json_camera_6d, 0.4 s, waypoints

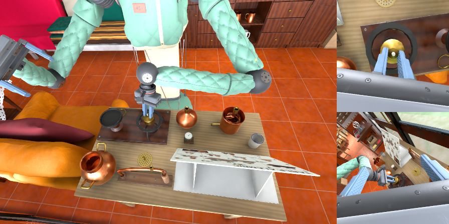R -376 -106 456, 88 48 4, -48 87 -12, 110. L -97 11 764, -7 79 61, -89 -33 33, 21. Camera 762, -8 -58 -81
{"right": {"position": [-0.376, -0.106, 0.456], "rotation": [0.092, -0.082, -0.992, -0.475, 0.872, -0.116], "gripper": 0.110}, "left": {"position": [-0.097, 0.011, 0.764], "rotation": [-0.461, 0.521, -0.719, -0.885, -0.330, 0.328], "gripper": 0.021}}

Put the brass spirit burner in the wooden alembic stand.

{"right": {"position": [-0.376, -0.106, 0.456], "rotation": [0.091, -0.082, -0.992, -0.475, 0.872, -0.116], "gripper": 0.110}, "left": {"position": [-0.091, 0.046, 0.812], "rotation": [-0.460, 0.521, -0.719, -0.885, -0.330, 0.328], "gripper": 0.013}}
